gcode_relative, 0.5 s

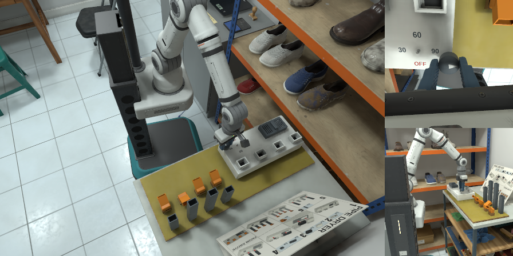R 210 -439 122, 0 0 -100, -94 -33 0, 33. Base. Camera -71 -888 1044, 15 51 -84, 97 -26 2

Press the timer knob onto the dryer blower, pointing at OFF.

G91 G1 X20.0 Y2.2 Z5.4 A0.3 B0.1 C-33.8 S1.3
